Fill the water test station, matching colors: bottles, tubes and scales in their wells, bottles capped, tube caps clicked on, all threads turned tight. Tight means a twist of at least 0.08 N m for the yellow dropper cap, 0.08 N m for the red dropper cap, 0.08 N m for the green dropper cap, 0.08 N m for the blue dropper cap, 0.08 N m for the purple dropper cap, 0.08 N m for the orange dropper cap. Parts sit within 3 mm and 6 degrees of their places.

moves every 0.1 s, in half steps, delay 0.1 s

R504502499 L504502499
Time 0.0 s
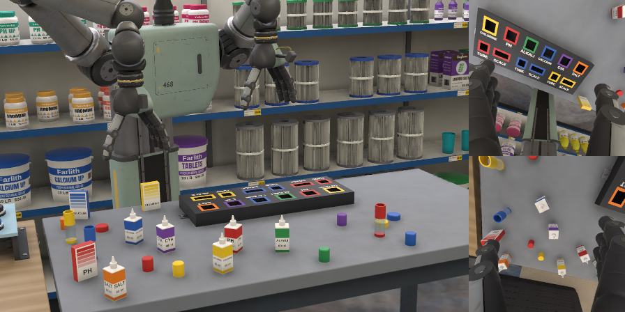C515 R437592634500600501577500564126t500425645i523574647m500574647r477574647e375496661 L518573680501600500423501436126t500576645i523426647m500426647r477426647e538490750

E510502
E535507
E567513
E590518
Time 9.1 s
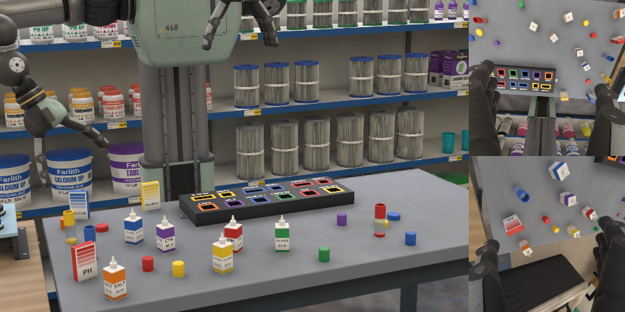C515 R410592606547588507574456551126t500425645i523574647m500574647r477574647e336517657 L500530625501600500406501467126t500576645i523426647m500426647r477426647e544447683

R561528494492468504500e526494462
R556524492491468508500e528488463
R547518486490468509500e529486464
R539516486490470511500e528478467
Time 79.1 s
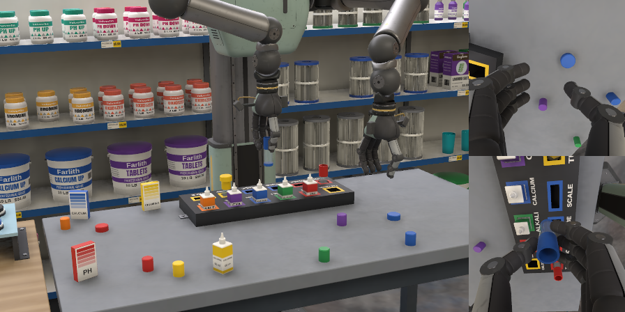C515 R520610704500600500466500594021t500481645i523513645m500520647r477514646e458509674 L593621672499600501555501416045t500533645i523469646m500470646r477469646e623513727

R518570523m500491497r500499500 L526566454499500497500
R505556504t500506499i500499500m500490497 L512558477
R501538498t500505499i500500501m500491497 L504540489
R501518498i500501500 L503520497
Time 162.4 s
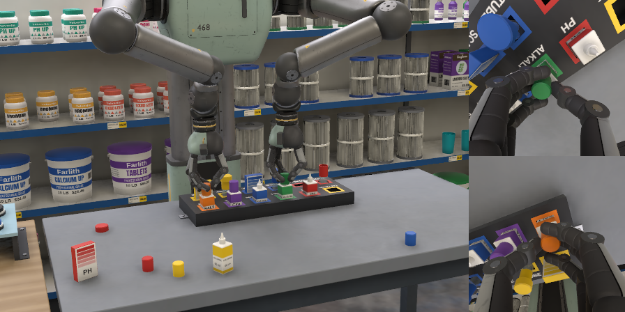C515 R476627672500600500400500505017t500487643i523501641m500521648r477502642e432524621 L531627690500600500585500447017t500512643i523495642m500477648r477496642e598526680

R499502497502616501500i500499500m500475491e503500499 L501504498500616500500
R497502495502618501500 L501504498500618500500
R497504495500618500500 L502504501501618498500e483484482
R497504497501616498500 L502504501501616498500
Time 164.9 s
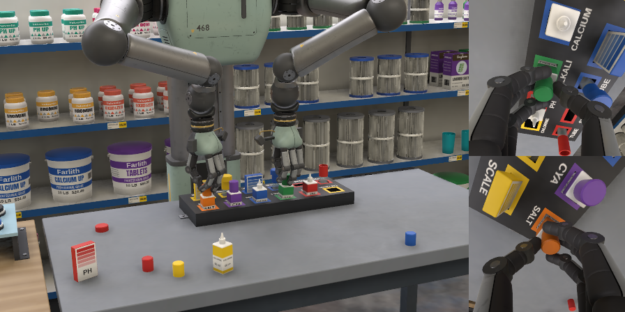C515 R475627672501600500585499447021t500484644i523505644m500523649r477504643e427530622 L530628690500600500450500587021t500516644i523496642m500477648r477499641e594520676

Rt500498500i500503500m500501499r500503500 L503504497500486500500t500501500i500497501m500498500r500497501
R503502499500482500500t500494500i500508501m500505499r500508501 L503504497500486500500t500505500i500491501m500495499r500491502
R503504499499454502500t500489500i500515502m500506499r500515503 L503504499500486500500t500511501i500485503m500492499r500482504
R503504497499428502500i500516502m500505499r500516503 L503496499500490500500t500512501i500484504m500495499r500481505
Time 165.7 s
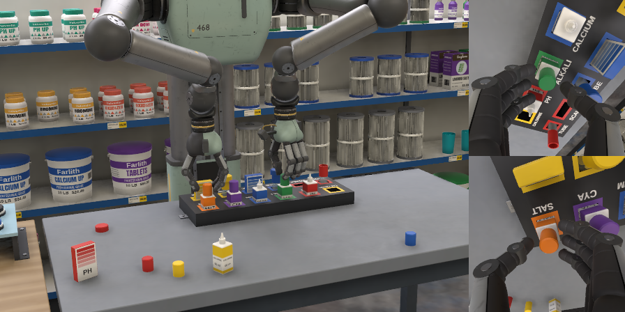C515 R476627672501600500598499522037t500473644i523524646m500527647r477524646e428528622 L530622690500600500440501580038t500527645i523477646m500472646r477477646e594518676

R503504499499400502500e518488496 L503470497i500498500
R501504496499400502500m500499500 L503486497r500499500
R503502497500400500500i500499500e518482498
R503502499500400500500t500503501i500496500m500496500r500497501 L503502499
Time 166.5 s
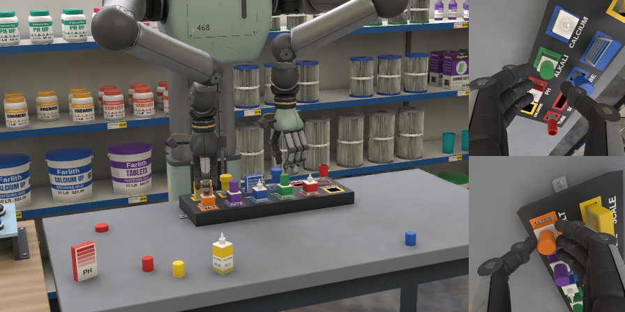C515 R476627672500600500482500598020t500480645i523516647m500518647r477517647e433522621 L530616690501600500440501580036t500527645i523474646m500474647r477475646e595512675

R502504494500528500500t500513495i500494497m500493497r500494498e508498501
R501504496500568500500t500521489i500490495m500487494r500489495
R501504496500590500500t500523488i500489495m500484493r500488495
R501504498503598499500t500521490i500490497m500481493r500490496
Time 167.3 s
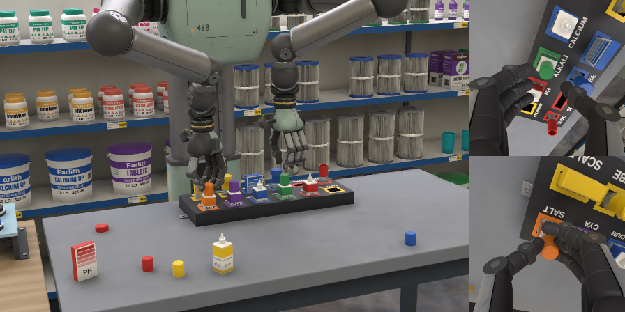C515 R475627673500600501584500555011t500488642i523503642m500517646r477516646e429526622 L530616691500600500440501580036t500527645i523474646m500474647r477475646e595512675

R501506490500604500500
R501506485499604502500i500498500r500479492
R501504484497602501500t500514494m500489496r500478491
R500504481497590501500r500476490
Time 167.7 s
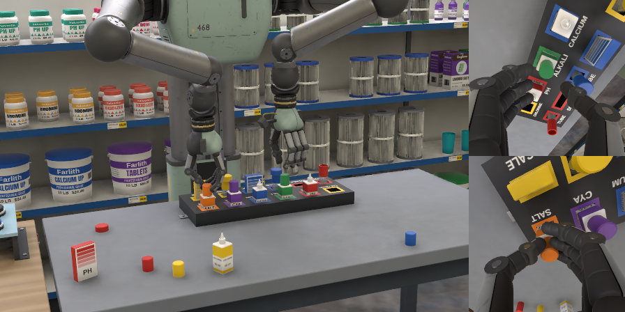C515 R476627674500600501600500491001t500491641i523502642m500509644r477516646e428529622 L531616691500600500440501580036t500527645i523474646m500474647r477475646e595512676

R496506480499576502500t500516492i500498500r500484495
R492506480499552502500t500514493i500499500m500495498e498498499
Rt500512494i500500501m500497499r500483495e503494499
Rt500510496i500502501m500498499r500483495
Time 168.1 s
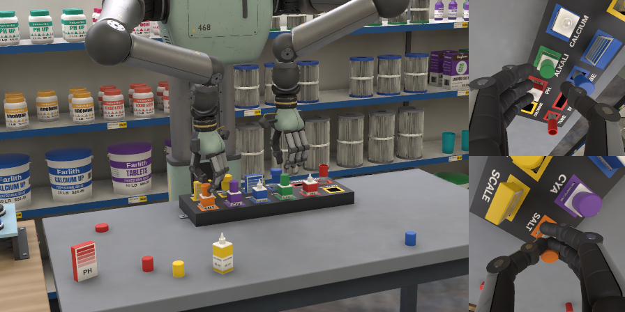C515 R477627674501600501585499447000t500493641i523501642m500506644r477519648e428531623 L531616691500600500440501580036t500527645i523474646m500474647r477475646e595512676

Rt500507497i500503502m500499500r500484495
Rt500505498i500504502m500500501r500485496
Rt500503499i500504502m500501501r500486496
Rt500501500i500504502m500502501r500488497 L498502493
Rt500499500i500504501m500504501r500489497 L494502492
Rt500498501i500504501r500490497
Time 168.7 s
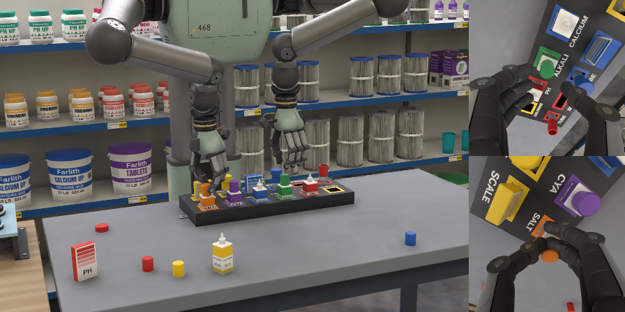C515 R477627674501600501585499447000t500492642i523506645m500506644r477520648e428530622 L531616690500600500440501580036t500527645i523474646m500474647r477475646e595512675

Rt500497501m500505502r500490498
Rt500498501
Rt500501500r500489497
Rm500504502 L500504494t500501500i500499500m500499500r500499500
Rt500497501i500504501m500508502r500493498 L507504485502498501500
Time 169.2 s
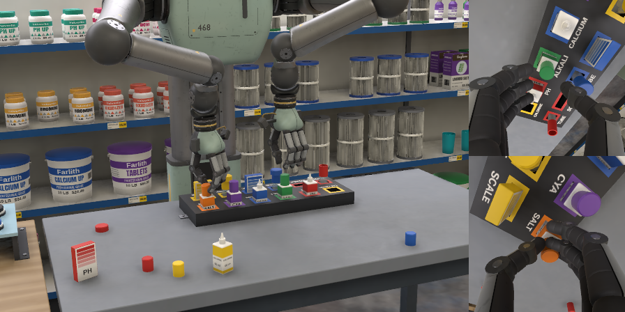C515 R477627674501600501585499447000t500489643i523509645m500506644r477520648e428530622 L530616690500600500440501580036t500527645i523474646m500474647r477475646e594512675

R487510481t500489501i500511501m500515502r500501498 L518502477502492501500
R487510481497498503500t500484501i500515501m500519502r500505498 L535502459500472500500r500499500
R488508479497494503500t500486501i500513500m500521503r500506498 L547504442500450500500e539482534
R491508478497492501500m500522504 L556504432500426500500e542482537
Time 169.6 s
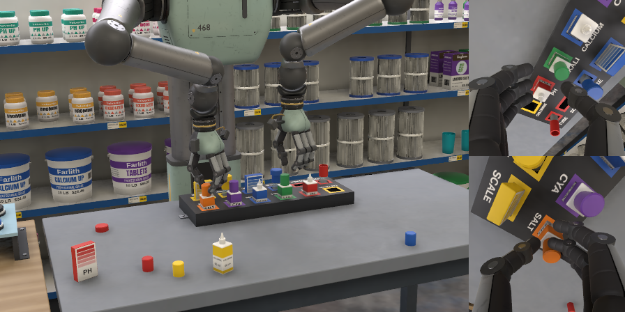C515 R476627675501600501586500448012t500480644i523519646m500510643r477524647e428531623 L536616684500600500428500570037t500528645i523474646m500473647r477474646e599510679

R494506475497490501500i500504500m500524504r500502499 L562504428500406500500e540490543
R496506475497490501500m500525504 L565502425500398500500e537494540
R498506474496492501500m500527505 L567502425502394501500e532494538
R499506477497492501500t500499500m500524504r500499500 L565504427500396500500e523494531
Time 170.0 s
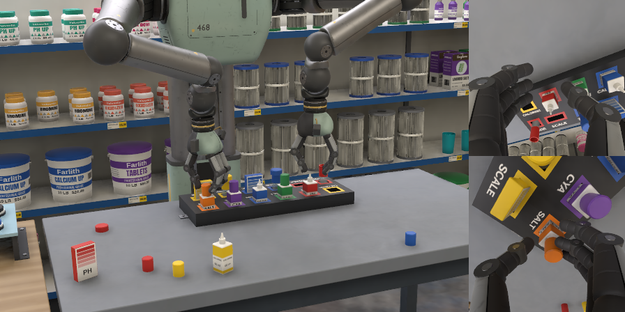C515 R475627672501600500589499455040t500474645i523525646m500531647r477527646e427530622 L551616667500600500400500495037t500528645i523474646m500473647r477474647e610508690

R499502496499490502500m500499500 L564504429500396500500
R499490502m500490499e517486493 L565502433500396500500
R499476502500498500500t500501500i500499500m500499499e515470492 L566502434500396500500
R493462489t500502500i500498500m500500499r500497500e497458491 L565502431500398500500
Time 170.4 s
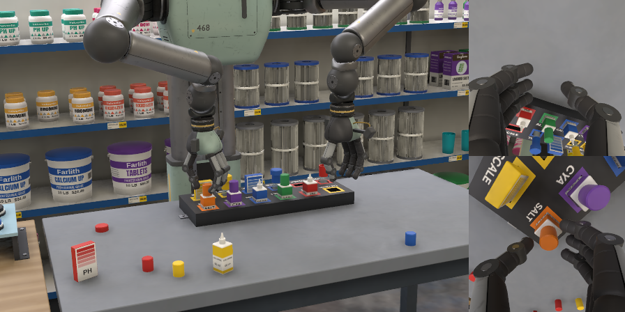C515 R475625672500600500591500459041t500473645i523525646m500531647r477526646e428529622 L564616654500600501427500432037t500528645i523474646m500473647r477474647e612509693

R480454470500502500500m500499500e475442492 L567504427500396500500
R459464440500506500500m500493500e429438499 L565504427498394499500
R440482414502510501500m500490500e384448514 L564504429498396499500
R430494401502514501500t500504499i500498500m500499500r500499500e364464528 L564504429500396500500
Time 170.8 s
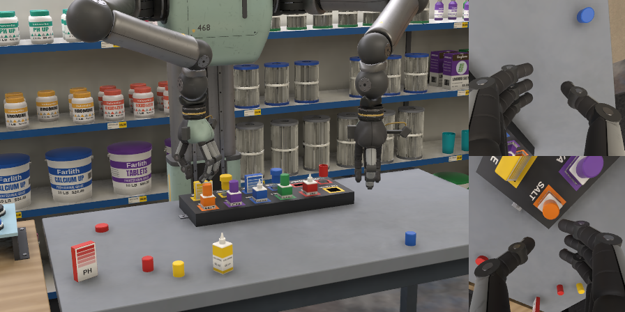C515 R469617663500600500590500456037t500475645i523523646m500530647r477524646e419517621 L578616639500600500498500400037t500528645i523474646m500473647r477474647e612512693

R429500398500514500500t500511497i500494499m500498499r500495499 L564508429500400500500
R429502396500514500500t500500501i500500501m500498500r500499500 L566526429500412500500
R429502398499516502500t500501500i500499500m500497500 L562546434500430500500
R429502396499516502500t500495502i500503501m500496501r500502501 L545566454500460500500
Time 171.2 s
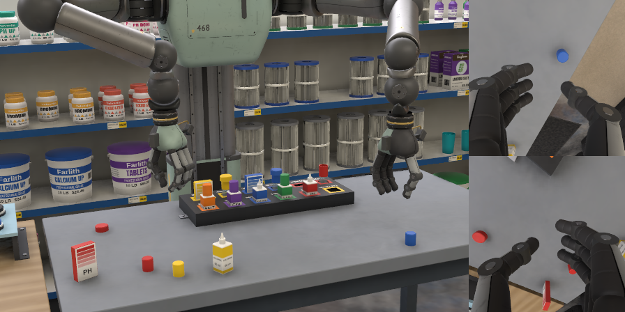C515 R453616641501600500584500447029t500480644i523521646m500526646r477521646e392511629 L592619624499600500563500423037t500528645i523474646m500473647r477474647e607517687

R429504398500514500500i500502500e433482543 L525574477501488498500
R428502400500516500500m500498500 L511560491
R428502400499516502500t500498500 L504540495498500499500
R430502401499514502500 L503522497
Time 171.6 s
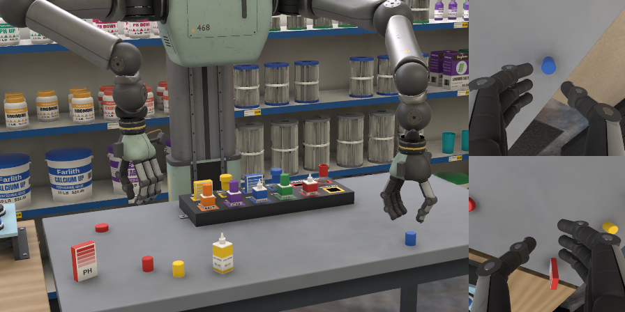C515 R436616619501600501577500437029t500476645i523523647m500523647r477523647e378509637 L596632619500600501572500431037t500528645i523474646m500473647r477474647e599525681

R431502399498514499500
R432504401498516499500
R433508406499514502500e497496503
R445514418499510502500e508494496
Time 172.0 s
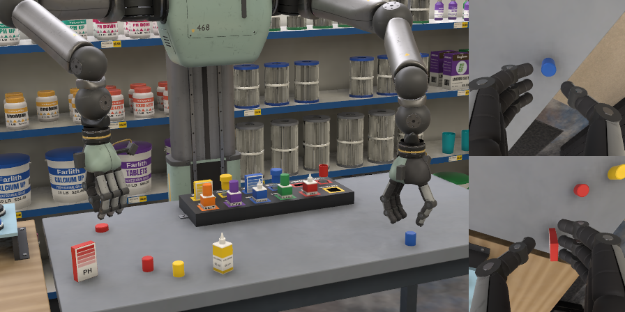C515 R421616597501600500570500428030t500475645i523523647m500523647r477523647e375509640 L596633620500600500572500431037t500528645i523474646m500473647r477474647e599527681

R460520438499506502500
R478526465
R492528487
R501518496
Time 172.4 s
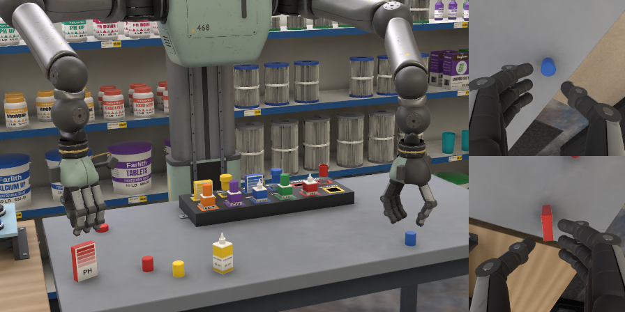C515 R413621587500600500567500426030t500475645i523523647m500523647r477523647e379510636 L596633619500600500572500431037t500528645i523474646m500473647r477474647e599527681

L505504497
R503502499500502500500
hold
R503504499500500500500
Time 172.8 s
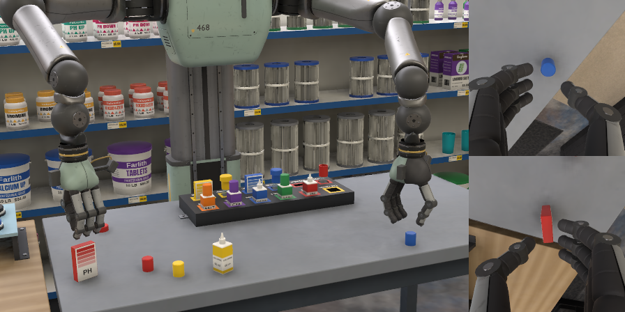C515 R413622586500600500567500425030t500475645i523523647m500523647r477523647e379511636 L596633620500600500572500431037t500528645i523474646m500473647r477474647e599527681

hold
hold
L505506497
L507508498
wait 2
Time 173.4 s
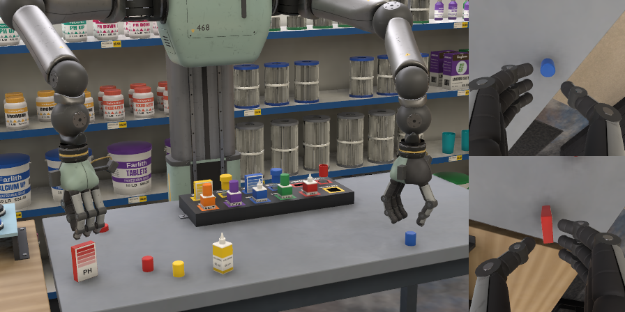C515 R413622587500600500567500426030t500475645i523523647m500523647r477523647e379511636 L596633620500600500572500431037t500528645i523474646m500473647r477474647e599527682

hold
R503510499 L506514500
R502520501 L508528501
R502536501 L509544499
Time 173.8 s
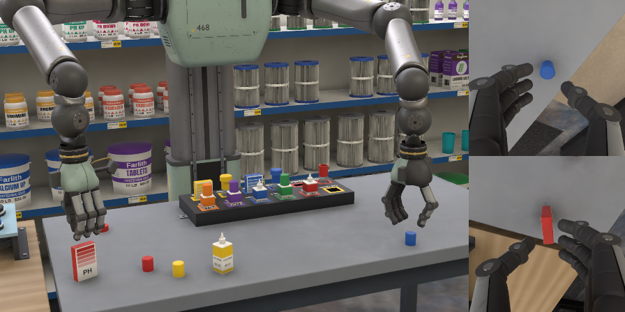C515 R413623587500600500567500426030t500475645i523523647m500523647r477523647e379511636 L597635620500600500572500431037t500528645i523474646m500473647r477474647e599527682

R503546499 L507554498t500498500i500501500m500502500r500502500
R501552498 L503548497t500495500i500504500m500505500r500505500
R501550496t500502500i500498500m500498500r500498500 L504534495t500492500i500508500m500509500r500508500
R503540497t500505500i500495500m500495500r500495500 Lt500495500i500509500m500505500r500505500
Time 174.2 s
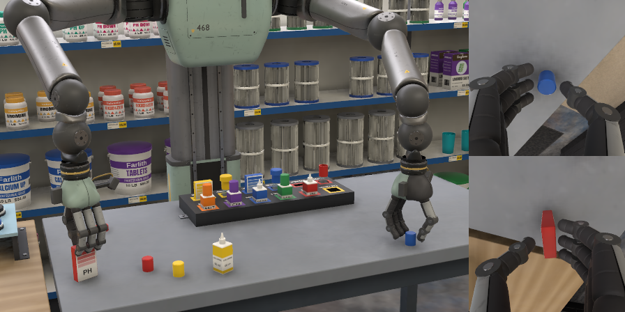C515 R412634587500600500567500426030t500475645i523523647m500523647r477523647e383517634 L598644620500600500572500431030t500525645i523477646m500477647r477477647e595534680

R503526499 L503510497t500495500i500504500m500505500r500505500
Rt500505500i500495500m500495500r500495500 Lt500495500i500504500m500504500r500504500
Rt500505500i500495500m500495500r500495500 Lt500491497i500503499m500505499r500505499
Rt500505500i500495500m500495500r500495500 L503504497t500479491i500511497m500512496r500511496
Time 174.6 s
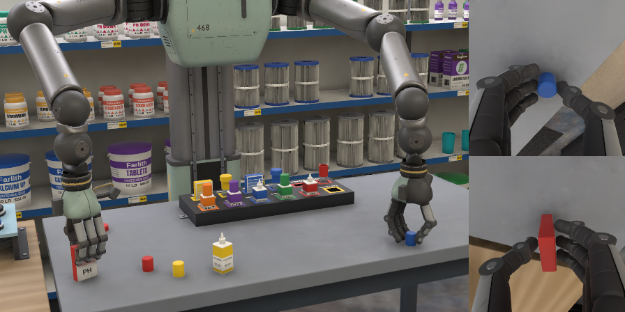C515 R413637587500600500567500426020t500480645i523518647m500518647r477518647e384519634 L598645620500600500572500431021t500520645i523482646m500481647r477482647e595534680

Rt500505500i500495500m500495500r500495500 L503502497t500472485i500514494m500517493r500515494
Rt500501500i500495500m500495500r500495500 L503494497t500478489i500511496m500517494r500510496
Rt500509496i500495498m500496498r500496498 L503482497t500485493i500505498m500522492
R503494499t500526487i500487494m500487494r500487494 L503464497t500493498i500499501m500520494r500499501
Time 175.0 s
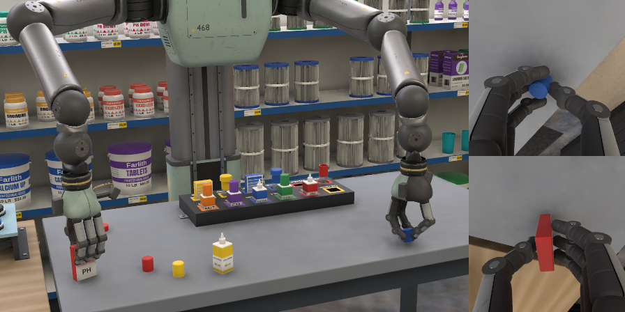C515 R413637587500600500567500426015t500481646i523514647m500514647r477514647e383519634 L597643620500600500572500431017t500509640i523495642m500475648r477495642e596533680

R503480499t500539474i500480490m500480490r500480490 L503444497t500498500i500497502m500519494r500497502
R501458496t500541471i500478489m500477489r500477489e475468513 L504424495t500500501i500495503m500517495r500495503
R501442496i500477489e471460518 L503414497t500501501i500495503m500515496r500495503e539436522
R503424499t500539473m500476489r500476489e465456524 L503420497t500501501i500495502m500512497r500495502
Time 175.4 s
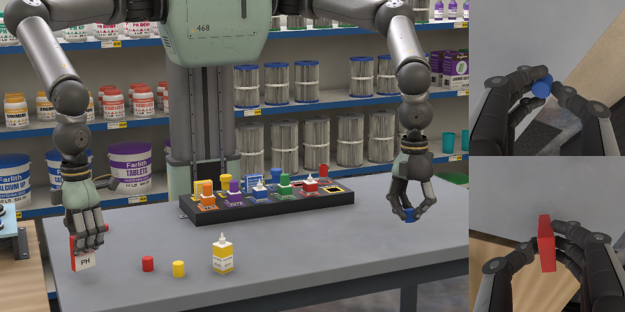C515 R412630587500600500567500426011t500485644i523514646m500514646r477514646e382516635 L597629620500600499572500431018t500514643i523491644m500478648r477492644e601526683

R503412499i500476488 L504436499t500501500i500495501m500510497r500495501
R503420499m500476488r500476488 L503458499i500496501m500508497r500496501
R503434499 L504474495t500499500i500497501m500506498r500497501
R503454497 L503490497m500507498
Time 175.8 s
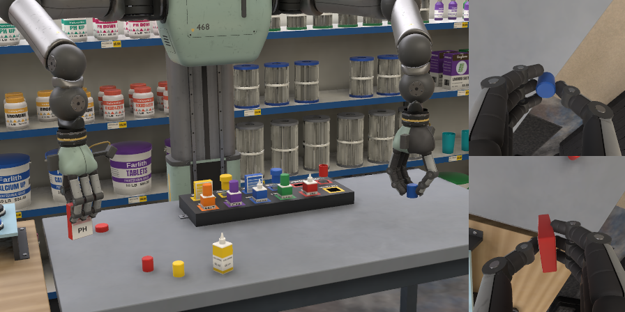C515 R413610587501600499567499426011t500485644i523514646m500514646r477514646e376506639 L598614620500600500572500431020t500518645i523486646m500481647r477486646e605516685

R501474496 Lt500494499i500501500m500508498r500501500
R501488496 Lt500493497
Lt500493498
Lt500495499m500507498
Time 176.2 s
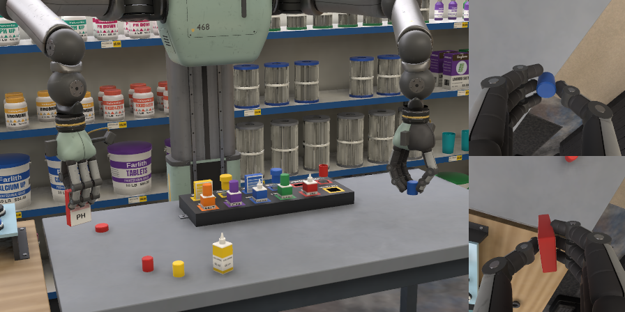C515 R412606587500600500567500426011t500485644i523514646m500514646r477514646e375505639 L598614620500600500572500431019t500518645i523486646m500481647r477487646e605515685

Lt500497499i500499500m500507498
Lt500498499m500506498r500499500 B500501500
R503502499 Lt500499499 B498508500
Lm500505499 B494522500
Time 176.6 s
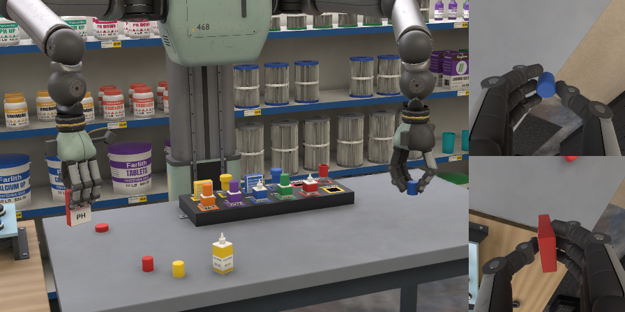C515 R413606587500600500567500426011t500485644i523514646m500514646r477514646e375505639 L598614620500600500572500431020t500518645i523486646m500481647r477487646e605515685

B489537500
R514496503 Lt500495499i500501500m500506498r500501500 B485548500
Lt500492498i500502500m500508498 B484552501
L508506496r500502500 B484551501
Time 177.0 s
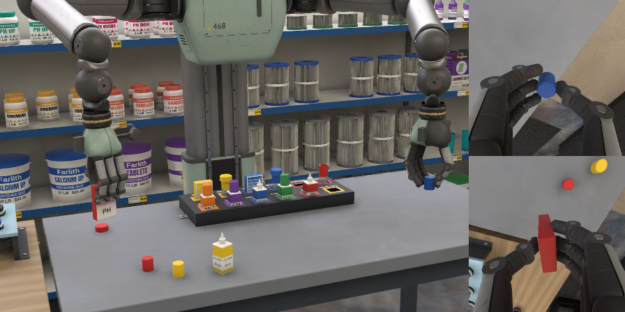C515 R428606597500600500567500426011t500485644i523514646m500514646r477514646e388505647 L613614631500600500572500431020t500519645i523486646m500482647r477486646e618515693

Lt500494498m500507498 B486543500
Lt500496499i500499500m500507498r500499500 B490532500
Lt500498499m500506498 B495516500
Rt500538474 Li500498500
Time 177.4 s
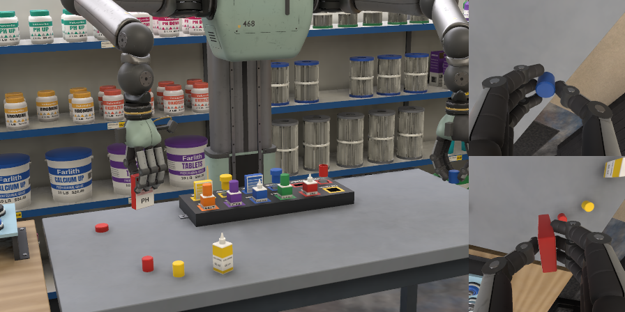C515 R444606608500600499567500426011t500485644i523514646m500514646r477514646e405505659 L629614642499600499572500431019t500518645i523487646m500481648r477487646e634515704

Lt500499499
Lm500505498r500499500
hold
Lt500495499m500506498r500501500
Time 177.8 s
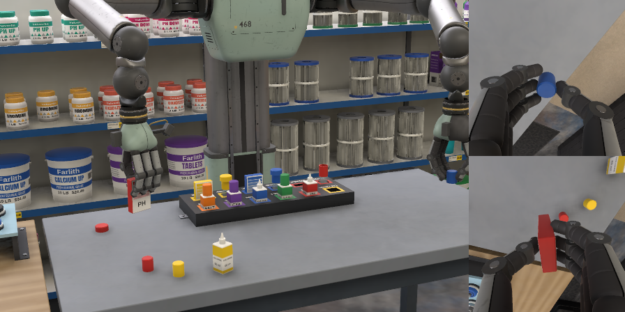C515 R442607607501600500567500426011t500485644i523514646m500514646r477514646e406505659 L627614640500600500572500431020t500519645i523486646m500482647r477486646e634515705

Lt500492498i500502500m500507498r500502500
Lt500490497i500503499m500508497r500503499
Lt500492497
Lt500495499i500501500m500508498r500501500
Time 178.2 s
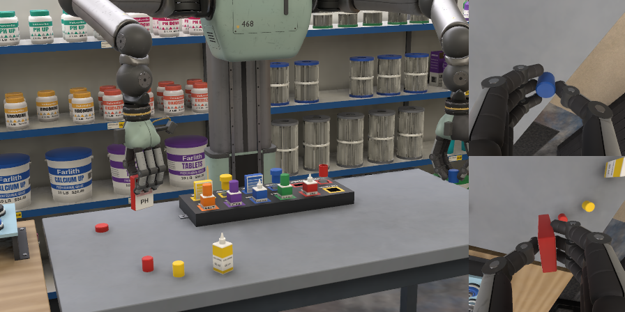C515 R443606608500600500567500426011t500485644i523514646m500514646r477514646e406505659 L628614641500600500572500431019t500517645i523487646m500481647r477488646e635515705

Lt500497499i500499500m500507498r500499500
R508502503 L503504497t500499500i500498501r500498501
R517500512500498500500 Lm500506498
R529500527500494500500 Lt500499500i500498501r500498501
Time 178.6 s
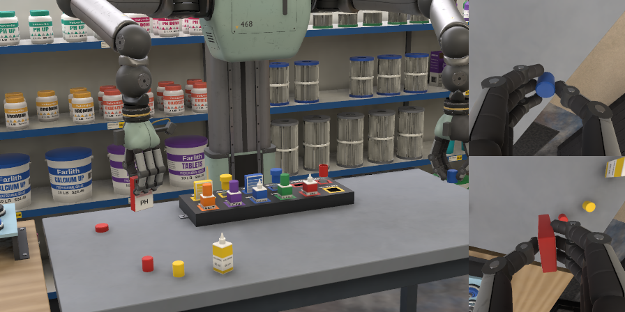C515 R444606609500600500567500426011t500485644i523514646m500514646r477514646e406505660 L628614641500600500572500431020t500518645i523487646m500481647r477487646e635515705

R543502542500486500500
R559504558500470500500 Lm500505499
R573504573499450502500 Li500499500r500499500
R581502584499436502500e497490503
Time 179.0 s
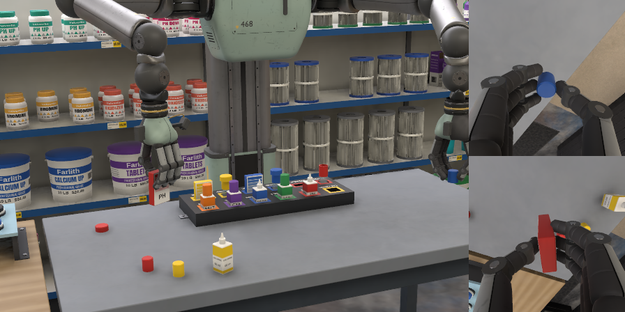C515 R454606620500600500579499439011t500485644i523514646m500514646r477514646e405505660 L628614641500600500572500431020t500519645i523485646m500481647r477486646e635515705

R585502586502428501500e506488494 Lm500504499
R588502589502424501500e522490484 Lt500498499
R588504591502424501500t500538476e533494477
R586502588500426500500e543494472
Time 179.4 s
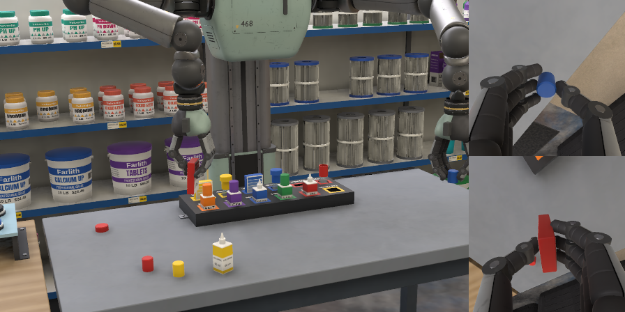C515 R475606642500600500600500497011t500485644i523514646m500514646r477514646e412504655 L628614641500600500572500431020t500519645i523485646m500481647r477485646e635516705

R586502588500426500500e560494465
R585504588502426501500e579498461
R586504590502426501500e598496459
R586502588500426500500
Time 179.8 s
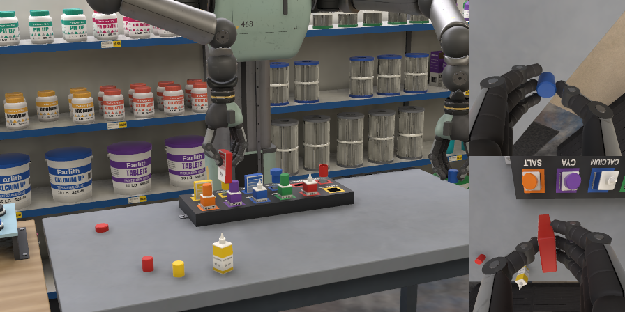C515 R491606660500600500589500545011t500485644i523514646m500514646r477514646e425503648 L628614641500600500572500431020t500519645i523485646m500481647r477485646e635515705

R586504588500426500500
R586504590502426501500
R586502590502426501500 Lm500505499
R585502588500426500500e655500504
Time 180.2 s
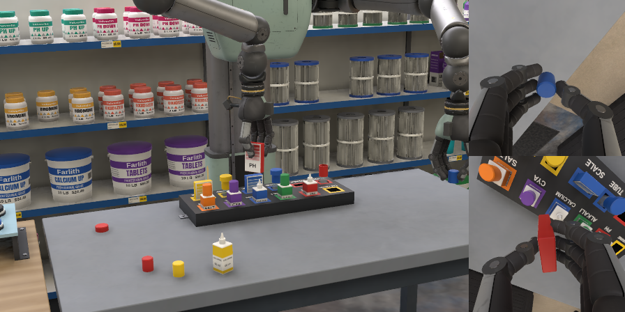C515 R510606680499600500550501587011t500485644i523514646m500514646r477514646e453504641 L628614641500600500572500431020t500519645i523485646m500481647r477485646e635515705

R586502590501426498500e664484521
R582502589503428499500e663474542
R584504589500428500500e657484553
R579518584500440500500e638508559
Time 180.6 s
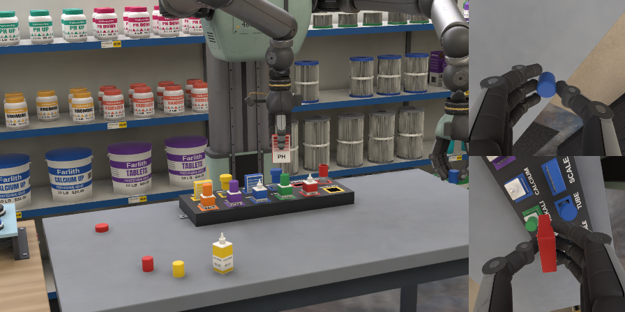C515 R529606700500600500495500600011t500485644i523514646m500514646r477514646e486502645 L628614641500600500572500431020t500519645i523485646m500482648r477485646e635515705

R573538577502456501500e619534561
R554558558503476499500e586560552 Lm500504499e516494516
R526570528501492498500e549562536
R509566505m500475487r500475487
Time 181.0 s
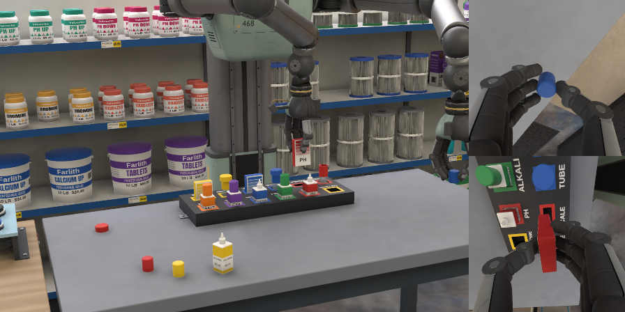C515 R543615716499600500467500595011t500485644i523514646m500514646r477514646e510509656 L628614641500600500572500431020t500519645i523485646m500482648r477485646e634515705

R501546496
R499528497
R499512497
hold
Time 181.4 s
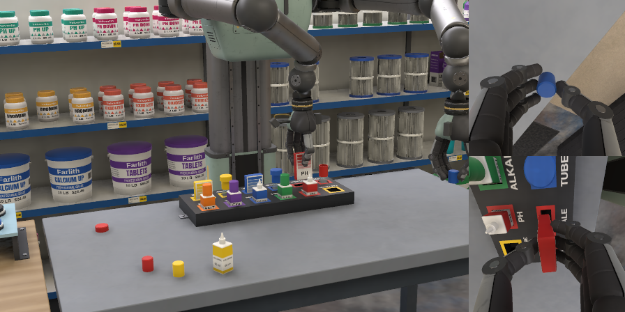C515 R543624716500600500468500595011t500485644i523513646m500514646r477514646e512517658 L628614641500600500572500431020t500519645i523485646m500482648r477485646e634515705

hold
hold
hold
hold
R497502495
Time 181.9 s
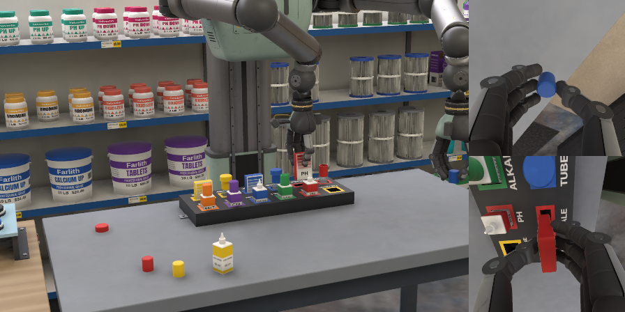C515 R543624716500600500468500595011t500485644i523513646m500514646r477514646e512517658 L628614641500600500572500431020t500519645i523485646m500482648r477485646e634515705

hold
hold
R499504497
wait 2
R499508497502500501500
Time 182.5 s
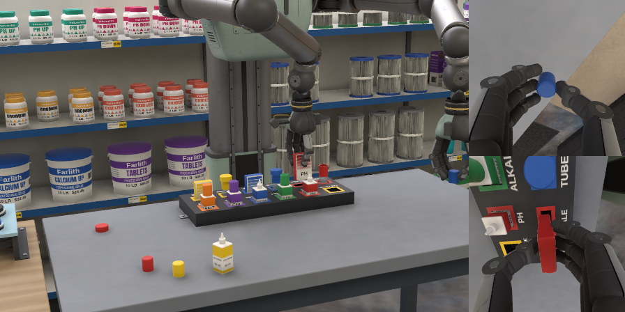C515 R543624716500600500468500595011t500485644i523513646m500514646r477514646e512517658 L628614641500600500572500431020t500519645i523485646m500482648r477485646e634515705

R499514497505500504500
R499518496507502504500
R499518496505502504500
R499514497503500503500
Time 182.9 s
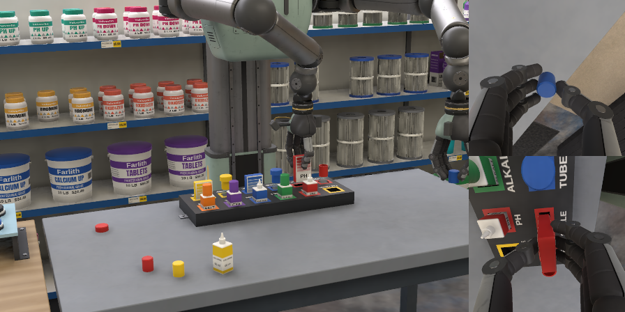C515 R543626716498600503468497595011t500485644i523513646m500514646r477514646e511519657 L628614641500600500572500431020t500519645i523485646m500482648r477485646e635515705

R501512498
R501512498e506514506
R499514497e501524504
R499520496t500537476i500475487e500530506
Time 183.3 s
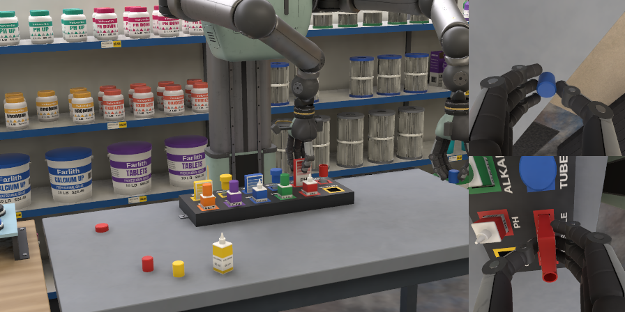C515 R543629716496600504468495595011t500485644i523513646m500514646r477514646e510522657 L628614641500600500572500431020t500519645i523485646m500482648r477485646e635515705

R499524496e501530509
R499524497
R499524497
R499520497
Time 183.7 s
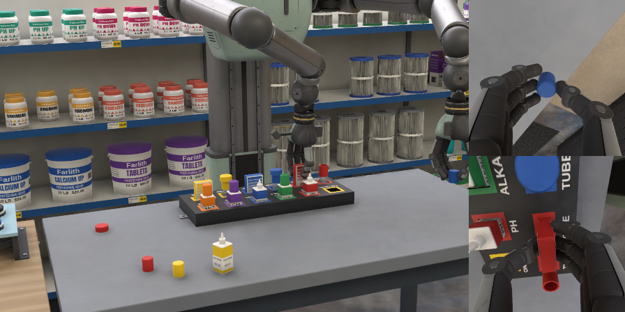C515 R543633716496600504468495595011t500485644i523513646m500513646r477514646e509527657 L628614641500600500572500431020t500519645i523485646m500482648r477485646e634515705

R499514497
R499508497
hold
hold
